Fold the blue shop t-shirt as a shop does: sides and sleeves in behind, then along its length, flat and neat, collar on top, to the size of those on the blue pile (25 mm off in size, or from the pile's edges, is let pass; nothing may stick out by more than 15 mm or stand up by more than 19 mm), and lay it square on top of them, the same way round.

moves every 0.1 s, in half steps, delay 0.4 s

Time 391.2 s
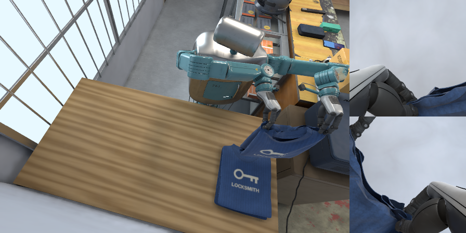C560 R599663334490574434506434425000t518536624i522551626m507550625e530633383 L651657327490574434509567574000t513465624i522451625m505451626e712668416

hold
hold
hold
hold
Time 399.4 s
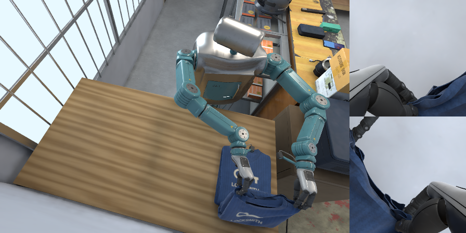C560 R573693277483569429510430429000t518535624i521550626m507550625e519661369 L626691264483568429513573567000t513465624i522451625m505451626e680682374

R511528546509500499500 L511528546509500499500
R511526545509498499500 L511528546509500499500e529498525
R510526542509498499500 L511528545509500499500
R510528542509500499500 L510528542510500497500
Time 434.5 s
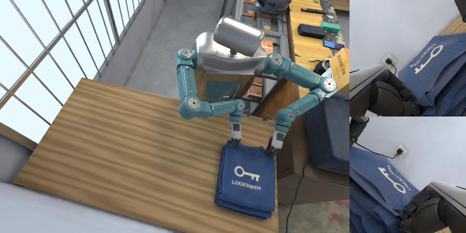C560 R591739344497594467492467406000t515539625i521554626m505553626e525683367 L639740332491594468526533591000t517462625i522448626m505454625e710690409

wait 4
R500504500496500501500 L499502497496500501500
R501506498494500500500 L499504496493500502500
R499508496489500500500 L500508494490500503500
R496510492487500502500 L498512493486500503500
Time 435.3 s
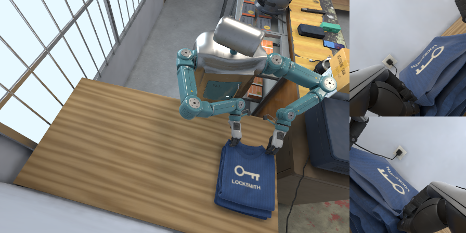C560 R591739344497594466492466406000t515539625i521554626m505553626e526683367 L639739333490594467526534590000t517462625i522448626m505454625e711690410

R497512490484500503500 L497512490483500505500
R497512490485500501500 L497512490485500505500
R498510493487500500500e501524503 L498510495488500504500
R498506495491500501500e499526502 L497508497491500501500
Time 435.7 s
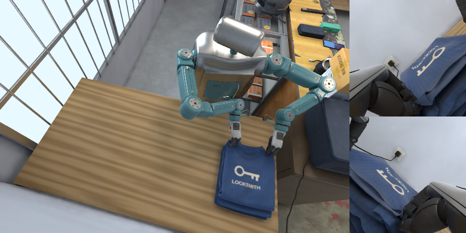C560 R591740343497592462492462408000t515539625i521554626m505553626e527684367 L639740332489592463525538589000t517462625i522448626m505454625e711691411

L499504497496500501500
R501502498498500499500
R500500500
hold
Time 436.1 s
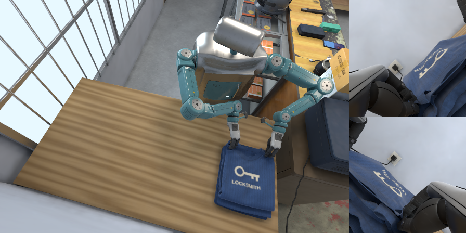C560 R590742341496588452493452412000t515539625i521554626m505553626e528687367 L639742330487588454524548584000t517462625i522447626m505454625e710694412

hold
hold
hold
L500502500
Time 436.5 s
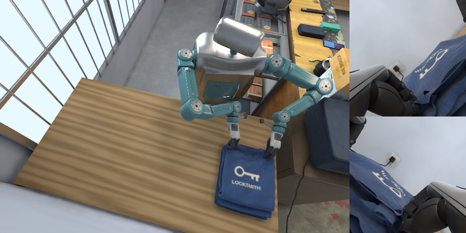C560 R590742341496587450493450414000t515539625i521554626m505553626e528689367 L638743329486587452524550583000t517462625i522447626m505454625e710695412

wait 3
R501500498t506541477 L499500496t504459477
R499498496t504531485i498480490m500491494 L498498493t502469485i497521490m500505496
R500498494t501510495i499496496m499501497 L498496493t500490495i499504497m500493499
R500498494t500494499i500507499m499509499 L498496495t498505499i499491499m500486501
R500496494t500491500i499508500m500509500 L499498496t498509500i499489499m500484501
R498496493t500490500i500508500m500508500 L499498496t499511501i499490499m500487502
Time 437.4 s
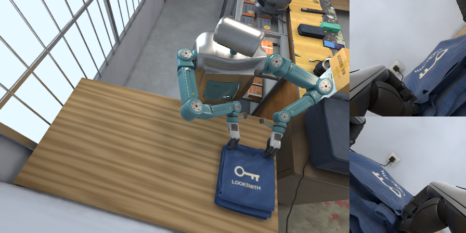C560 R590742341496587450493450414000t515539625i521554626m505553626e528688367 L638743329486587452524550583000t517462625i522447626m505454625e710695412

Rt500494500i500504500m500503500 Lt500506501i500495500m500495501
Rt500498500i500501500 Lt500501500i500500501
Rt500500501m500499500 Li500502501m500502500
Ri500499500 L500498500i500502500
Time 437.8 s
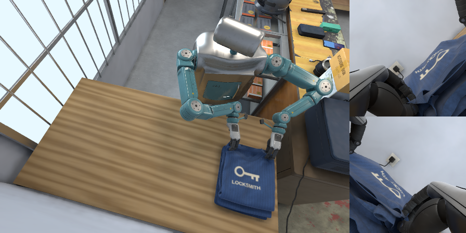C560 R590742340496587450493450414010t515535624i521560625m504560625e527688367 L638742328486587452524550583008t515464624i521441625m504441625e710695411

R499498497t500501500 L499496497
R499494496 L498494493
R498494493 L498494493e498492493
R498494493 L498494493
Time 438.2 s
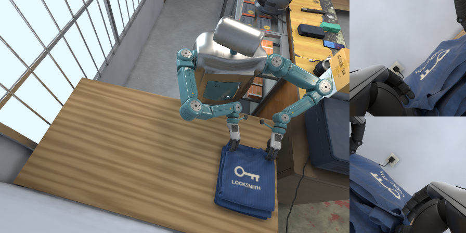C560 R590741339496587450493450414019t515530624i521563625m504563625e527688367 L638742328486587452524550583018t515470624i521437626m504436626e710695410

R498492493 L498494493
R498492493 L498496493
R499496496
hold
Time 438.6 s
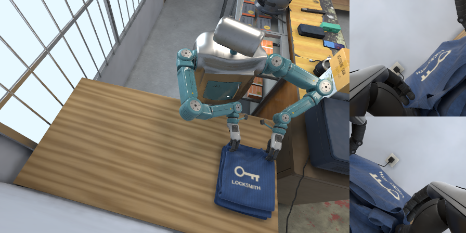C560 R590740338496587450493450414017t515531624i521563625m504563625e527687367 L638741327486587452524550583017t515469624i521438626m504438626e710694410

hold
hold
hold
hold
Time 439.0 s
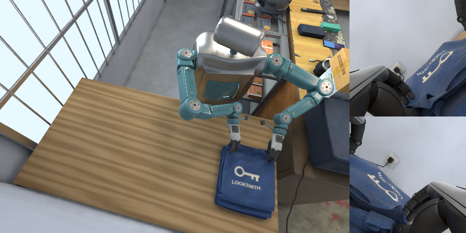C560 R589739337496587450493450414017t515531624i521563625m504563625e526686367 L637740325486587452524550583017t515469624i521438626m504438626e709694409

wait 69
R501498498504500499500 L500498500
R503496499509500499500 L500496500
R505494498515500499500 L500494500503500499500
R506494496520500499500 L502492501504500499500
R506492496522500497500 L502490501
R506492496522500499500 L502492501503500499500
R506494496517500500500 L500494500503500499500
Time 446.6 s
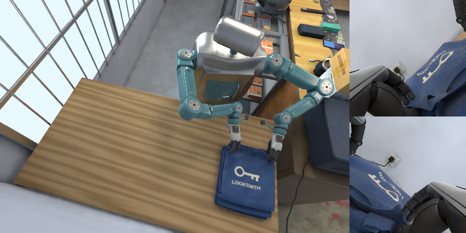C560 R590739337497588453493453412017t515531624i521563625m504563625e525686367 L637740325486587452524550583017t515469624i521438626m504438626e709694409

R503496497511500498500 L500496500
R500498500507500498500
hold
hold
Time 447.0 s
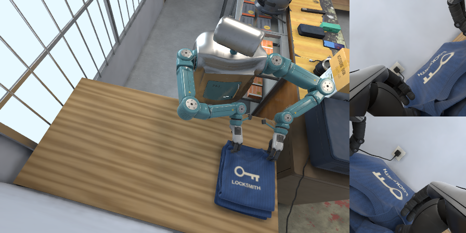C560 R591738337497594467492467406017t515531624i521563625m504563625e523685367 L638738326487588454524548585017t515469624i521438626m504438626e710692409

hold
hold
hold
R500504500502500501500t500502500i500499500m500499500e504494499 L501500503503500499500t500498500i500503500m500503500
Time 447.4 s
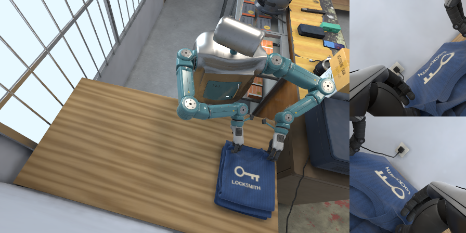C560 R591737337498596473492473404017t515531624i521563625m504563625e522684367 L638737326487588455524547585016t515469624i521438626m504438626e710692409

R501506503504500499500t500504500i500496500m500496500 L501502503505500498500t500495500i500505500m500506500
R501506503506500500500t500504500i500496500 L501504503507500498500i500506500
R501506503506500500500t500504500i500495500m500496500 L501504504507500498500t500495500i500506500m500506500
R501504504506500500500t500504500i500495500m500496500 L501504504507500498500t500495500i500506500m500506500
R501502504506500500500t500504500i500495500m500496500 Lt500495500i500506500m500506500
Rt500504500i500495500m500496500 L499502502503500499500t500495500i500506499m500506499
Rt500504500i500495500m500496500 Lt500494499i500507498m500506499
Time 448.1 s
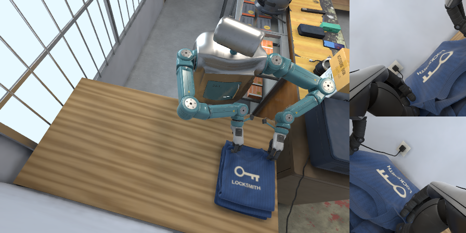C560 R592738337498597475492475403011t515534624i521560625m504560625e523684367 L638738326488590457525544586008t515466624i521442626m504442626e710691408

Rt500504500i500495499m500495500 L500500500t500494499i500504499m500502499
Rt500506500i500494499m500495500 Lt502481494i498514495m500506497
Ri500494499m500494500 Lt504467485i497523490m501511494
Rt500505499i500496499m500498499 Lt506458476i496530484m501515491
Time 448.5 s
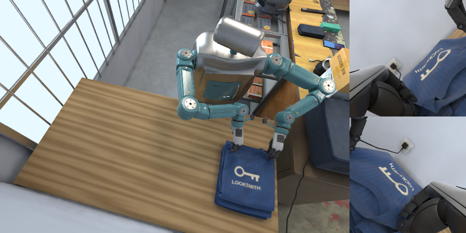C560 R592739338498598479492479403001t515538624i521554626m504555625e523684367 L638739327489591461525541588000t515463625i521447626m504449626e709691408

Rt501520493i498487495m501493496
Rt503535484i497478490m501488493
Rt505544475i496471484m501484491 Lt507458477
hold
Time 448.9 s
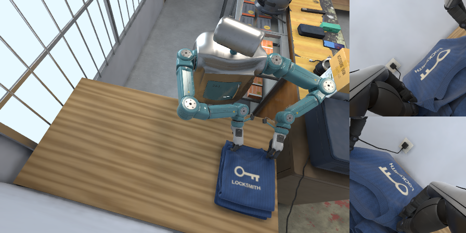C560 R592739338498598479492479403000t515538626i522552626m504552627e522684367 L638739327489591461525541588000t514462625i521448626m504450626e709691408

Lm500515491
hold
hold
hold
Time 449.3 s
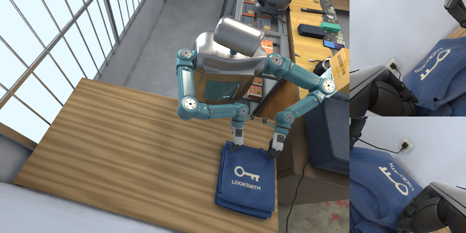C560 R592739338498598479492479403000t516539626i521552626m504552626e522684367 L638739327489591461525541588000t514461625i522450626m505451626e709691408

Lt507458477
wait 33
R501500503 L499498502
R501498504498500499500 L501496504502500501500
R500494506 L502494507
R500492506496500501500 L504490508503500499500
R502490511496500501500 L503488510
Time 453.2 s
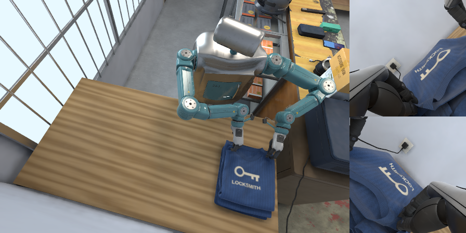C560 R592739338498598479492479403000t516539626i522552626m505552626e523684367 L638739327489591461525541588000t513461625i522451625m504451626e709691408

R503488514494500500500 L503488514503500499500
R501488515494500500500 L503488516504500499500
R502490518494500500500 L502488518504500499500
R502492518496500501500 L504492518505500498500
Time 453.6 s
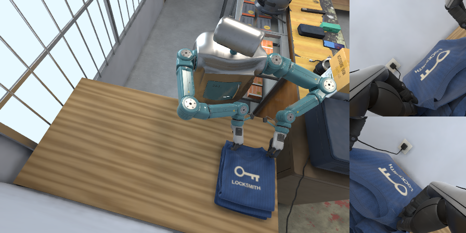C560 R592738339498597477492477403000t516539626i522552626m505552626e523684367 L638737328489592462525540588000t513461625i522451625m504451626e710690409

R503492520496500501500 L504494518507500498500
R503494520 L505494517507500498500
R505496521497500501500 L505496517505500498500
R504498518497500501500 L503498514504500499500
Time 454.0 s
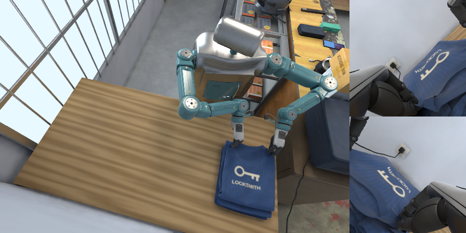C560 R592735342498596473492473404000t516539626i522552626m505552626e524683367 L639735332490593464525537589000t513461625i522451625m504451626e711688411

R503500516e510494502 L502500511504500499500
R502500511 L501500509
R502498507 L502500507
R501500504
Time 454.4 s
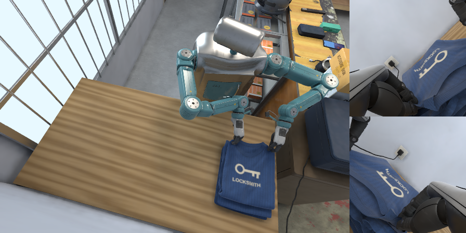C560 R593734346498596471492471405000t516539626i522552626m505552626e526683367 L640734336491594468526533591000t513461625i522451625m504451626e712687413

hold
hold
hold
hold
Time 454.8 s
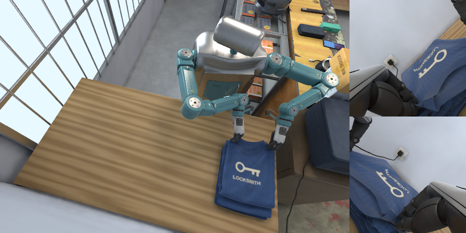C560 R593734349498595470492470405000t516539626i522552626m505552626e527683367 L640734338491595470526531591000t513461625i522451625m504451626e712686414

R499502502497498501500 L501500503
R500504506 L502504505
R500506511498494499500 L505508510503500499500
R502508513498490499500 L505510515
R501514515498490499500 L505514517503500499500
R500518517498490499500 L503518516
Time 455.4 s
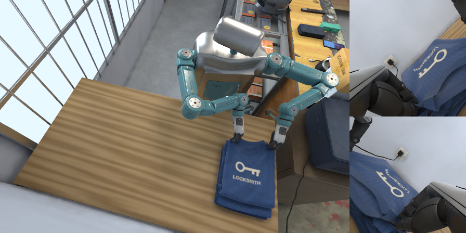C560 R593734349497595469493469405000t516539626i522552626m505552626e528683367 L641734338491595470526531591000t513461625i522451625m504451626e713686414

R501522515498490499500 L502522511503500499500
R500526511498490499500 L504526508
R500526506499492502500 L503524503502500501500
R499522504499494502500 L501522503502500501500
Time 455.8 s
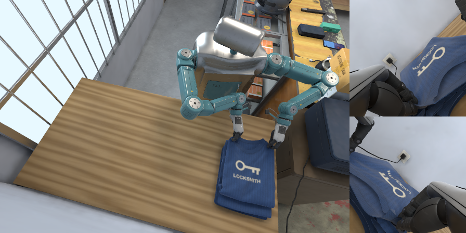C560 R594736352499595468498468405000t516539626i522552626m505552626e527684367 L642736341492596471526530592000t513461625i522451625m504451626e713686416

R499518502498496499500 L500516500
R499512502 L500512500
R500506500500498500500
hold
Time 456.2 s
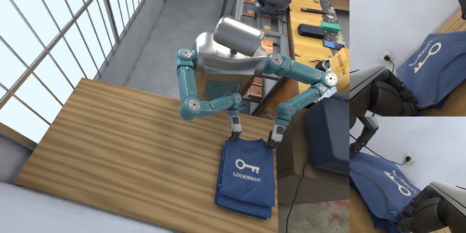C560 R594741354501594467505467406000t516539626i522552626m505552626e526686367 L642741342492596473526528592000t513461625i522451625m504451626e713687417

hold
hold
R499500502503500499500t505542476i496472485 L501500503504500499500m502514492
R501500503506500500500t503530484i498482491m499493494 L501500504507500498500t505470486i497517492m501505496
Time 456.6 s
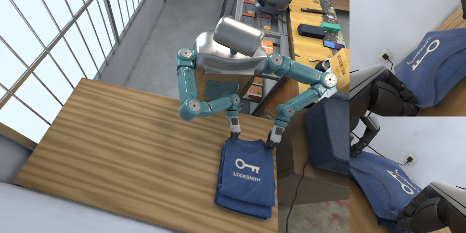C560 R594744354502594466507466406000t516539626i522552626m505552626e526688367 L642744343492596473526528592000t513461625i522451625m504451626e713688417

R501500504508500501500t500501497i499506499m499512499e501492498 L501500503507500498500t503499497i499491501m500486500
R501500503506500500500t499478499i500523500m499522499 L501500503507500498500t502522500i499475501m500475500
R501500503506500500500t500472499i501528499m500526500 L501498503507500498500t502528500i500470500m500471500
R501498503508500501500t500475500i501524499 L501498504505500498500t501526500i499476498
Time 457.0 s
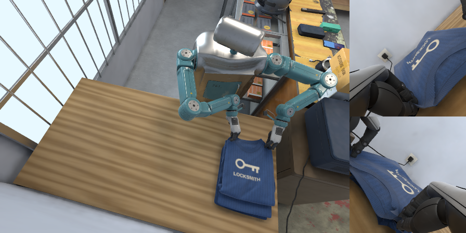C560 R594744355503594467507467406000t516539626i522552626m505552626e525688367 L642744343492597475527526593000t513461625i522451625m503451626e713688417

R501500504508500501500t500489500i500510499 L501500504507500498500t500511500i500489499m501491500
R501500504506500500500t500497500 L501500504507500498500i500497500m501499500
R501500503
Rt500501500 Lt500499500i500501500
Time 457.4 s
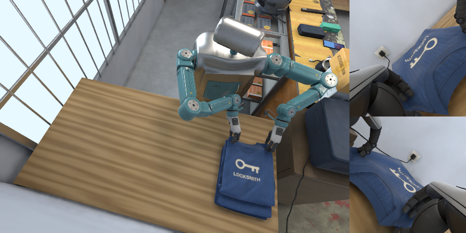C560 R594744355502596472507472404041t515519624i521575625m504575625e525687367 L643743344494598480527521594041t515481625i521425626m503424626e713688416

R500496500502500501500 L500496500501500498500
R500492500504500501500 L501490498503500499500
R500484500504500499500 L499484497504500499500
R500476500506500500500 L500478500504500499500e498486495
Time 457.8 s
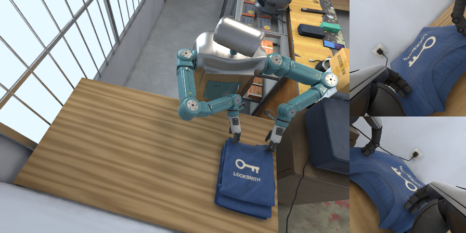C560 R594744356502597476507476403053t515513624i521581625m504580625e524687367 L643744345495598483527518595053t515487625i521419626m504420626e713687415

R501470498510500502500 L500468500505500498500
R501464496512500502500 L501462498508500496500
R499460496513500500500 L498460493510500497500
R498456493513502500500 L497454490510498497500
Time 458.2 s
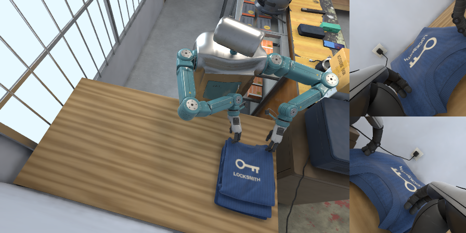C560 R594741357502598479507479403052t515513624i521581625m504580625e524686367 L643741344496599485527515595052t515487624i521420625m505420626e713687415

R498452489513504500500 L496450488510498497500
R497450484513504500500e489468500 L497450484511498498500
R495450479513502500500 L495450479511498498500
R494450475513502500500 L494450476510498497500
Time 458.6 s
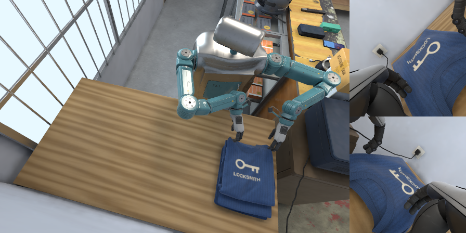C560 R594733356501599487507487401052t515513624i521581625m504580625e522682367 L643733344498600491527509596052t515487624i521420625m505420626e712684413

R493450472513504500500 L493450474510498497500
R493452472513504500500 L493452472511498498500
R494454470511502500500 L494456470511500498500e474472461
R494456470510502502500 L494458470510500497500
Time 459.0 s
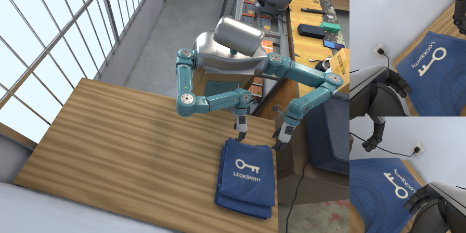C560 R593723353500600497505497400052t515513624i521581625m504580625e520676367 L642722340499600499526501597052t515487624i521420625m505420626e710680407

R493460472510504502500 L493462474508498496500
R494464475508502501500 L494466476507498498500
R495470479506502500500 L495470479505500498500
R496476482506502500500 L496476482505500498500
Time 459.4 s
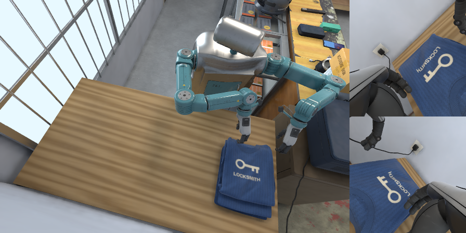C560 R592712347500600506503506400052t515513624i521581625m504580625e518671367 L640712335501600507525493596052t515487624i521420625m505420626e705676398

R498484487 L497484486
R499490491503500499500 L498490493
R499494497 L499496497500500500500
L501498498
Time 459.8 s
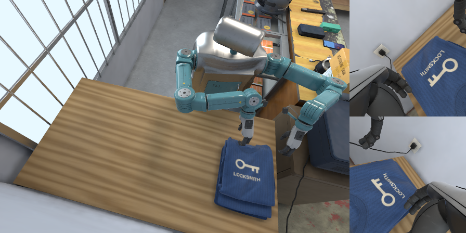C560 R591705342500599512501512401052t515513624i521581625m504580625e518668368 L639705330503599512524487596052t515487624i521420625m505420626e700672392

hold
hold
R498502495t500502500i500497500m500498500 L497502497t500497500i500503500m500502500
R493504489t500504500m500499500 L490504492500498500500t500493499i500504499m500503499
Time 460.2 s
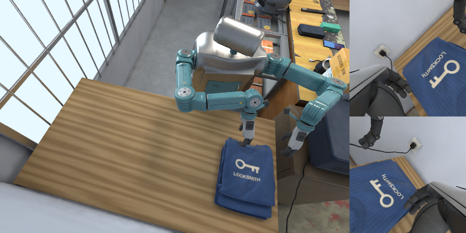C560 R590703341500599514501514401052t515513624i521581625m504580625e518667368 L639703329503599513524486596052t515487624i521420625m505420626e698670390

R486508480t501514499i500492500m500496500 L482506485t500498500i500502500m500502500
R482510472t500503500i500499500m500499500 L474510478t500493499i500505499m500503499
R477512464t500497500m500499500 L468512471t500502500i500499500m499500500
R473512456497500501500e480502501 L463514467498498499500
R469516450 L459516462
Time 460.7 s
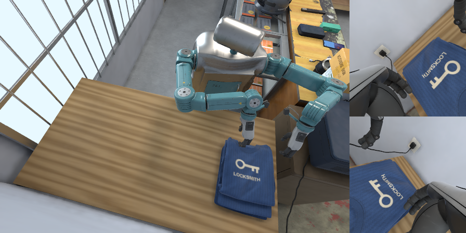C560 R590703340500599514501514401049t515515624i521578625m504579625e518667368 L638703328503599513524486596047t515484624i521422625m505421625e697670389

R466516447 L454518458497498501500
R463518444498498499500 L450518456
R463520444 L449518454497498501500
R464520442 L447518453498496499500
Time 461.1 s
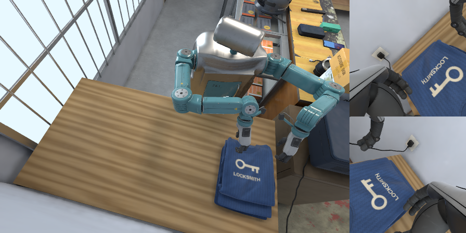C560 R585706332500599514501514401045t515517624i521577625m504578625e514669368 L631706322503599513523486596044t515483624i521423625m504423625e692671383

R464518442498500499500 L449518454e441498468
R463518444 L450518456497498501500
R464518446497498501500 L452516457
R467516450 L457518461497498501500
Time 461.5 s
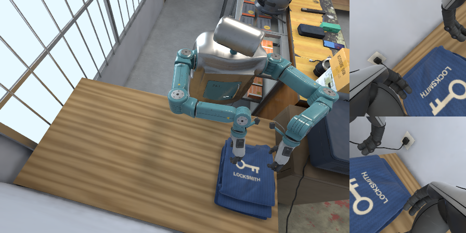C560 R577710320500599513502513401047t515516624i521577625m504578625e510671368 L621710313503599512522487597047t515484624i521422625m504422625e681672375

R470514453498500499500 L460516464
R476512461498500499500 L467512469498498499500
R481510470 L473510475
R487506478e502496501 L481508482
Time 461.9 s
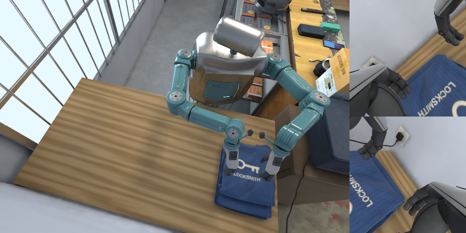C560 R569714308500599512502512401047t515516624i521577625m504578625e509674368 L610713303502599512520488597047t515484624i521422625m504422625e668673369

R492504486498500499500 L487504489
R496502492
L498500499
hold
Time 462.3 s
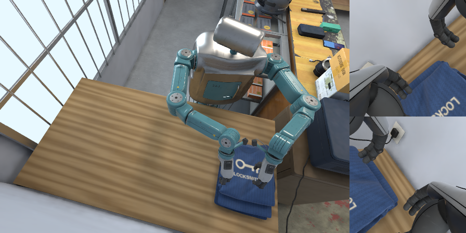C560 R564716300500599511503511401047t515516624i521577625m504578625e510676368 L603716296502599511518489598047t515484624i521422625m504422625e658674366

hold
B501503499
B505513494
B510527488
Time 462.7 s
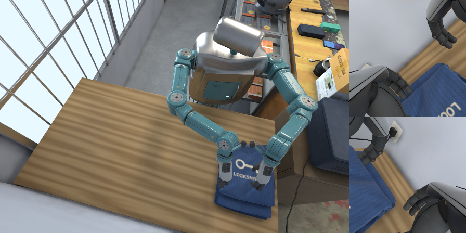C560 R563717297500599511503511401047t515516624i521577625m504578625e510676368 L601717295502599511519489598047t515484624i521422625m504422625e655674365

B514539484
B517548481
B519553478
B520554477
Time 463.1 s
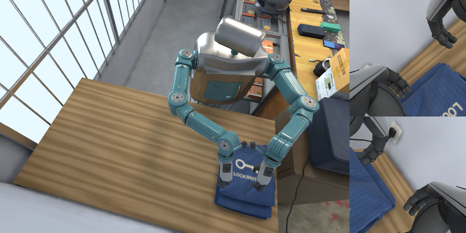C560 R564717297500599510501510401047t515516624i521577625m504578625e511676367 L602716293502599511520489597047t515484624i521422625m504422625e657674364

R500500500 B518550479
B515541483
B511530487
B506517492
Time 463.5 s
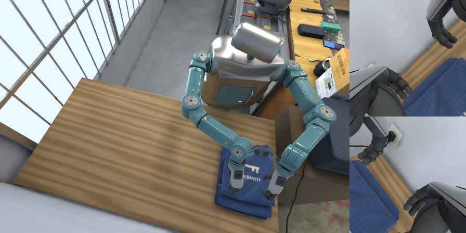C560 R575717289501599510495510401047t515516624i521577625m504578625e525676364 L613717283503599511526489596047t515484624i521422625m504422625e671674352

hold
hold
hold
hold
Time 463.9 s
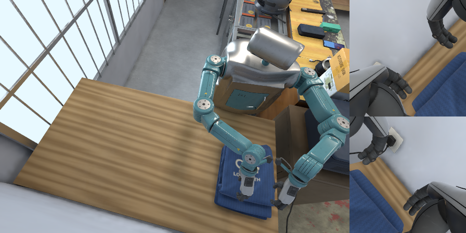C560 R584717283501599510490511401047t515516624i521577625m504578625e539676359 L621717275503599511530489595047t515484624i521422625m504422625e683674339

hold
hold
hold
R501504498t500505500i500496500m500496500 L501504498t500495500i500504500m501505500
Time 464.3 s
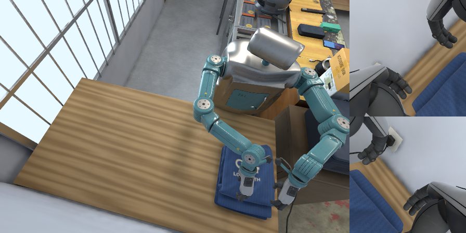C560 R583717283501599510490510401047t515516624i521577625m504578625e539676359 L621717275503599510530489595047t515484624i521422625m504422625e684674339

R499508496 L499508496
R498514493i500496500m500496500 L498514493i500504500m500505500
R495518492t500504500i500496500m500496500 L497518490t500496500i500504500m500504500
R495526490m500496500 L497524486i500504500
R497530486t500508499i500496500m500498500 L495528483497500501500t500497500i500502500m500501500
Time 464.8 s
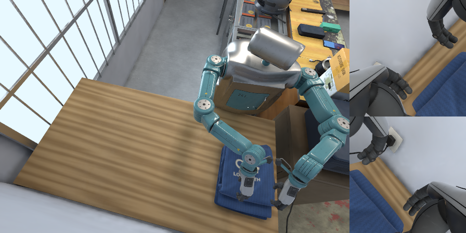C560 R583717283501599510490510401043t515518624i521575625m504576625e539676359 L621717275503599510530489595042t515482624i521424625m504425625e684674339

R495534483498500499500t500501500i500500501m500499500 L496534482t501485497i500509499m500505499
R493536485t500507499i500496500m500497500 L496538482t500499500i500500501m500501500
R495540485t501517495i500488497m500493498 L496540482t501490498i500507499m500504499
R497542486497500501500t500498501i500501500m500500501 L497542484498500499500t499506502i500497501m500498501
